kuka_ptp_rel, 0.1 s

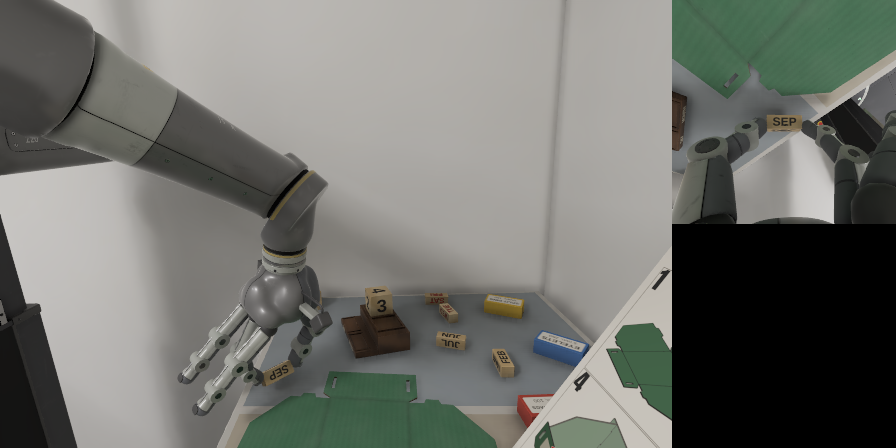R joints 57 94 57 117 105 -72 36, 419 36 48, -19 13 -97, -73 -69 5, 45, tips 0 -34 176, 30 126 156, 0 34 179, -30 126 156. Torso joints 966. Base. Camera 582 -465 392, -11 96 -24, 99 10 -6

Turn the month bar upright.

PTP_REL {A1 -0.02, A2 2.44, A3 0.88, A4 -6.13, A5 8.95, A6 -3.68, A7 -7.99}
GRIP(29.9)
